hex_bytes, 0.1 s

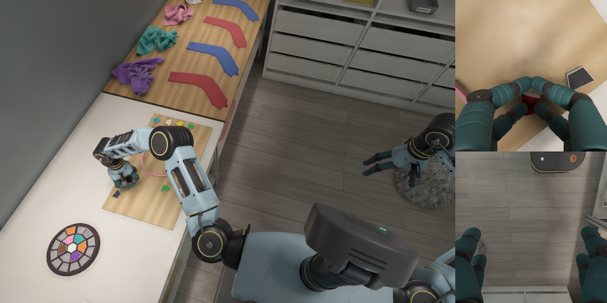R 504 700 338, 0 100 0, -96 0 28, 112, tips 19 -66 131, 19 66 131, -19 66 131, -19 -66 131. L -380 976 422, 5 99 -9, -88 0 -48, 0, tips 19 6 129, 19 -6 128, -19 -12 130, -19 11 130. Base. Camera 1791, 2 86 50, 100 -2 0

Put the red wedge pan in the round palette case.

80080080080080080000080080080080080080080080080080080080082B82F78E8068037C8FFF8007EF7FB80080F7FF80080D8008007F37F4800800800
